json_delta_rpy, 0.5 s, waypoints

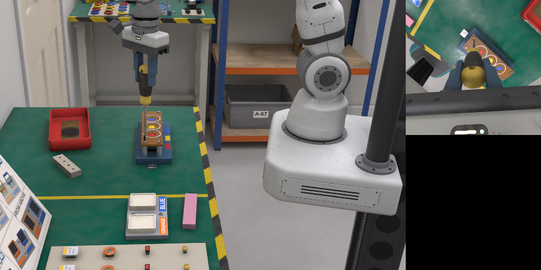R 481 79 231, 1 0 -100, 89 -46 0, 31. Base. Camera 135 1241 691, 15 -88 -45, -98 -19 4

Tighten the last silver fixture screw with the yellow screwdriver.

{"arm": {"position": {"x": 3.4, "y": -1.2, "z": 0.3}, "rotation": {"roll": -0.4, "pitch": 0.4, "yaw": 66.1}, "grip": 0.00}}
